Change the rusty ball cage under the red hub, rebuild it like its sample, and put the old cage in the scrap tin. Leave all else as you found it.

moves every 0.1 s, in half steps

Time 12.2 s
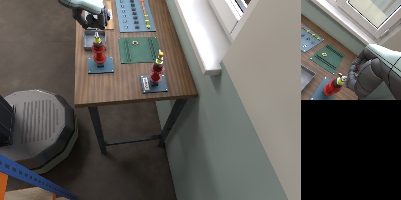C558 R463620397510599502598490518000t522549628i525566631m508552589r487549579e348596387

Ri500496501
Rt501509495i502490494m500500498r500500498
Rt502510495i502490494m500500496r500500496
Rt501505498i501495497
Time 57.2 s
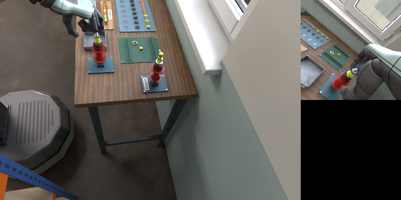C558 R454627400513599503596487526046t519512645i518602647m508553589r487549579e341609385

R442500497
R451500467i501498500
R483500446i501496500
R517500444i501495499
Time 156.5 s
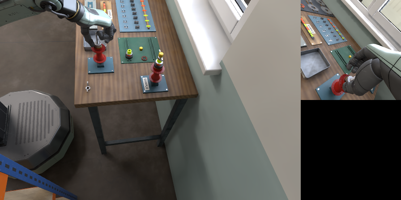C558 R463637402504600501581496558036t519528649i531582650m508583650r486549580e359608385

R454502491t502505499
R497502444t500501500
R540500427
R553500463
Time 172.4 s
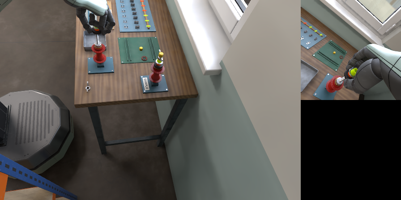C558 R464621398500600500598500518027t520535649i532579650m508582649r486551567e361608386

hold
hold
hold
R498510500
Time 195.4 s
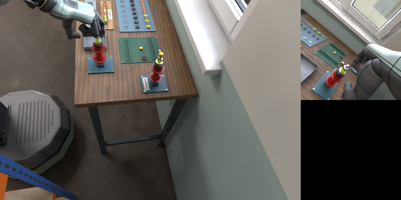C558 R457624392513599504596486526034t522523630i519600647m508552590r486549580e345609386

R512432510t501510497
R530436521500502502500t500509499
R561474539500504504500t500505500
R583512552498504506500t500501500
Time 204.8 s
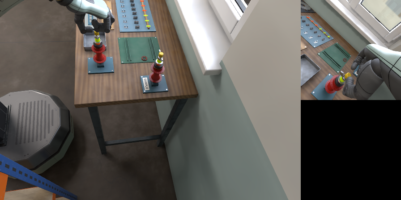C558 R464624397503600501594497535013t522533629i523579631m508553589r486549579e360608385

Rt500505500i501495500
Ri501495500
Ri501495500
Ri500495500
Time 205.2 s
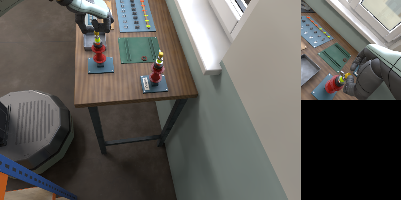C558 R464624397503600501594497535006t522538629i524573631m508553589r486549579e360608385

Rt500501500i500495500
Rt500502500i501495500
Rt500503500i501495500
Rt500504500i501495500
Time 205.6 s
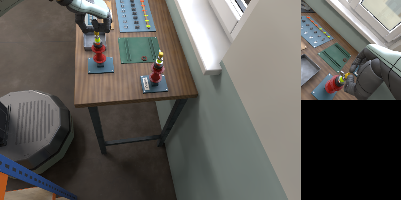C558 R464624397503600501594497535001t522540629i525567631m508553589r486549579e360608385

Rt500504500i500495500
Rt500504500
Rt500504500
Rt500505500
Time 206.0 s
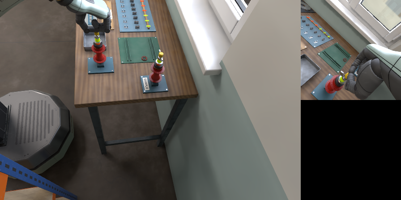C558 R464624397503600501594497535000t522545629i525563631m508553589r486549579e360608385

R502504500t500505500
R502510500t500501499i500498499
R500514500t500502498m500500498r500500498
R498520500t501510494i502490494m500500496r500500497
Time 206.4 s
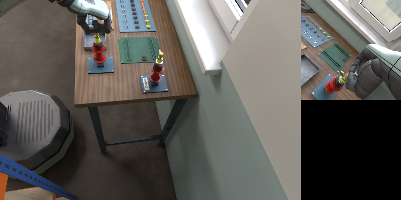C558 R465625397504600501594496535000t522547628i525562630m508553589r486549579e360608385

R498526498t503520488i504481488r500500496
R498530498t505528481i506475481m500500496r500500496
R500534500m500500496r500500497
R500536500m500500496r500500497
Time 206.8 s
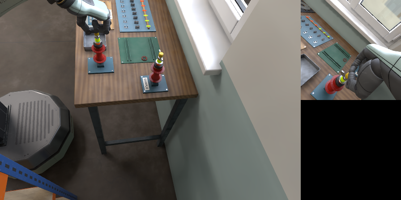C558 R465626397505600501594495535000t522548627i526561628m508553583r486549574e359608385

R500536500500500504500t506527482m500500496r500501497
R500534500m500500496r500501497
R500526500r500501497
R498516500m500501497r500501497
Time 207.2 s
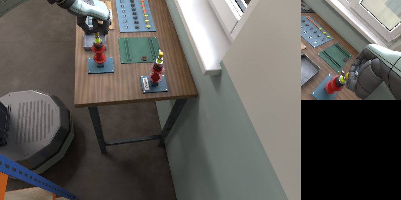C558 R465626397504600502594496534000t522548627i526561628m508553578r486550570e360608385

R498504500
R498494500m500501498r500501498
R500490500r500501499
R500488500t504522486i504481486
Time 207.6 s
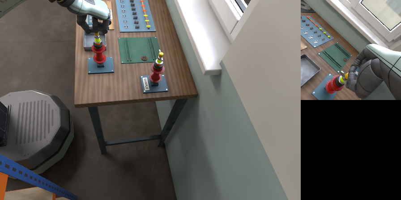C558 R465625397503600501594497535000t522548628i526561629m508554576r486551567e360608385

R500492500t505523485i505480485
Rm500500501r500500501
R500500500
Rt505524484
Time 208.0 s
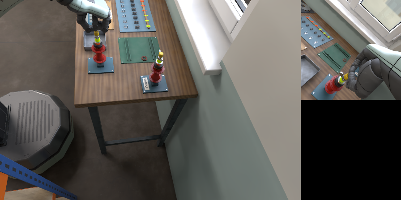C558 R465624397503600501594497535000t522549628i526561630m508554577r486551568e361608385

Ri505479484
Rt505522485i505480485m500500499r500500499
Rt504518488i504484488m500501497r500501497
Rt503514490i503488491
Rt503512492i503490493m500501497r500501497
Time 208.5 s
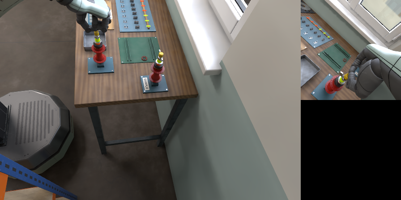C558 R465624397503600501594497535000t522548628i526561629m508555574r486552566e361608385

Rt502510493i502492494m500501497r500501498
Rt502505495i502497496m500499501r500500501
Rt500494498i500509500m500497508r500497506
Rt500484502i499518502m500498511r500498510
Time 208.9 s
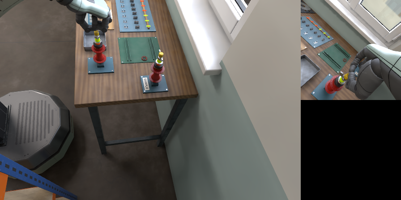C558 R464624397503600501594497535000t522546626i526566628m508553578r486550569e361608385

Rt499483503i497519503m499499513r500497512
Rt500490502i498511502m499499509r500499509
Rt500498500i499503500m500500506r500499505
R500508500i499499500
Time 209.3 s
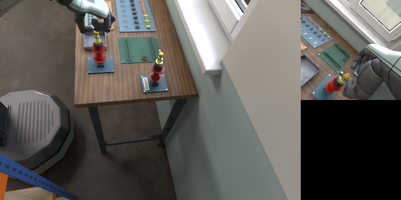C558 R465624397503600501594497535015t522533628i524581631m508552589r487548580e361608385

R500518500t500501500
R500524500i500498500
R500524500t500501500
R500516500
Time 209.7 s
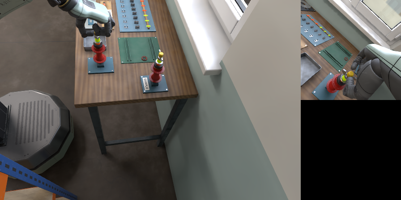C558 R465629397503600501594497535013t522533628i524579631m508553589r487548580e359608385

Rt501502500i500499500
hold
R500500500i500499500
Rt500499500
Rt500503500i500496500
Rt500504500i500495500
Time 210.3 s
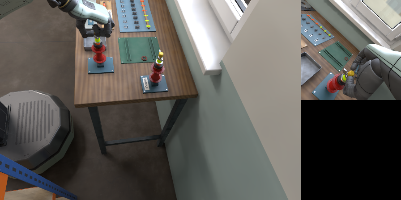C558 R465629397503600501594497535009t522536629i524576631m508553589r487548580e358608385

Ri500495500
Rt500498500i501495500
Ri501495500
Rt500500499i500499499
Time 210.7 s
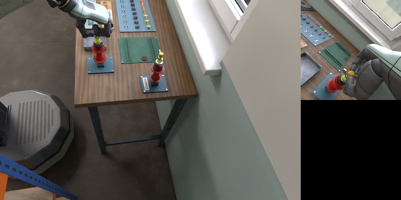C558 R465629397503600501594497535007t522535629i525570631m508553589r487548580e358608385

Rt500503499i500499499m500500497r500500497
Rm500499496r500500496
hold
Rt500502500i500498500m500500496r500501497
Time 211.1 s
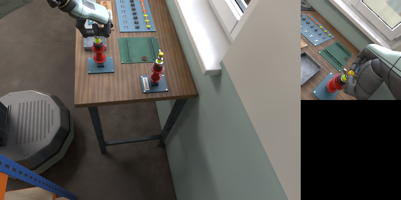C558 R464629397503600501594497535004t522538628i524570630m508552586r487548576e358608385

R500498500
Rt500503499r500501498
R500496500i500498499m500500499
R500494500
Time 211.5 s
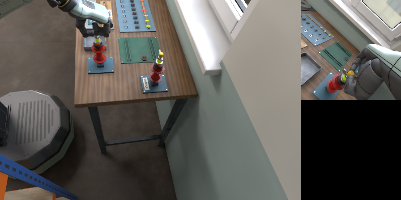C558 R464629397503600501594497535004t522538628i524570631m508552583r486550574e358608385

hold
hold
Rt500503499
Rt500501500i500499500
Rt500499500i500501500
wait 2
Rt500499500i500501500
Rt500497500i499503500
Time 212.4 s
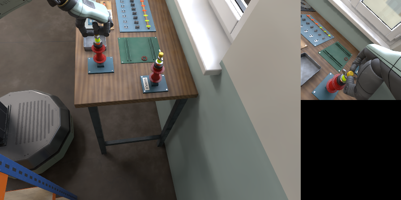C558 R464628397503600501594497535007t522536629i524571631m508552583r486550573e358608385

Rt500494500i499507500m500500502r500500501
Rt501492500i499511500m500500504r500499504
R500498500t500492500i499511500m500500505r500499505
R500482500t500496500m500500504
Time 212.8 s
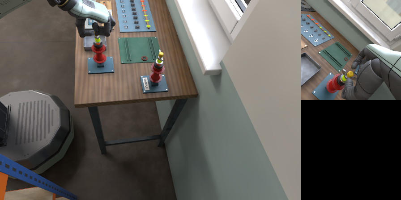C558 R464628397503600501594497535022t522527629i523583631m508552587r487549578e359608385

R502464500t500499500r500500502
R506440502500502500500t500501500m500500502
R514430506500506500500r500500501
R542470513500516500500
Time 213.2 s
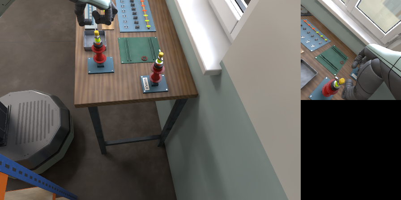C558 R467615398504600501595496531022t522527629i523585631m508552590r487549579e365607385

R568524521500528502500
R579554524500534502500
R581560524500534500500
R581562524498532498500
